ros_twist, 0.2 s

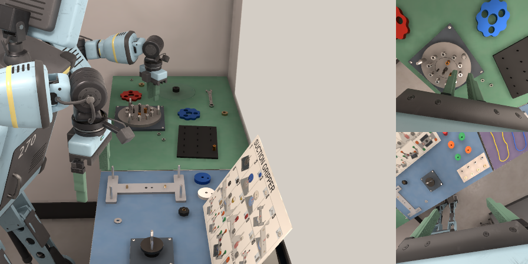R 435 -345 390, 0 0 -100, 0 -100 0, 110. L 269 612 113, 0 1 -100, 85 -53 -1, 23. Base. Camera 833 -1208 1047, -18 85 -50, 97 23 4

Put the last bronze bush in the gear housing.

right_twist: {linear: {x: 0.000, y: 0.000, z: 0.000}, angular: {x: 0.00, y: 0.00, z: 0.00}}
right_gripper: {position: 0.110}
left_twist: {linear: {x: 0.194, y: -0.110, z: 0.003}, angular: {x: -0.02, y: -0.01, z: -0.12}}
left_gripper: {position: 0.020}
cmd_vel: {linear: {x: 0.000, y: 0.000}, angular: {z: 0.00}}
